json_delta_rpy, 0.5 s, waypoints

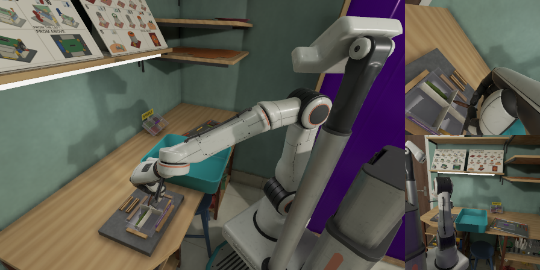R 365 406 75, 20 -26 -94, 84 54 2, 0, tips 25 54 155, 26 78 157, 9 63 95, -14 59 84, -30 58 76. Base. Camera -177 585 652, 69 -52 -49, -58 -81 4

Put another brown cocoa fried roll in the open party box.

{"arm": {"position": {"x": -1.0, "y": 0.4, "z": -12.6}, "rotation": {"roll": -0.4, "pitch": 0.4, "yaw": 0.1}, "thumb": {"thumb_x": 0.0, "thumb_y": -1.0, "thumb_z": 0.0}, "index": {"index_x": -0.1, "index_y": 1.0, "index_z": 0.0}, "middle": {"middle_x": 0.0, "middle_y": 0.1, "middle_z": 0.3}, "ring": {"ring_x": -0.1, "ring_y": -0.1, "ring_z": 0.0}, "little": {"little_x": 0.9, "little_y": -0.7, "little_z": 0.8}}, "base": {"forward": 0.0, "left": -0.1, "turn_left": 0.0}}
